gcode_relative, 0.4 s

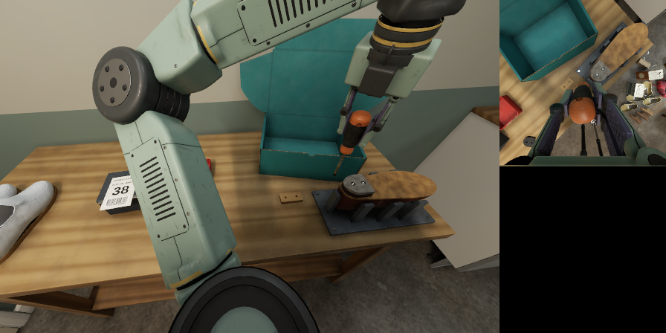R 514 -228 300, 15 -13 -98, -68 -73 0, 33. Base. Head -4 46. Camera 236 -6 499, 69 -5 -72, -7 -100 0

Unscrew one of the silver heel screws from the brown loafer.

G91 G1 X-23.0 Y-45.9 Z12.9 A6.6 B5.3 C-23.3 S23.5
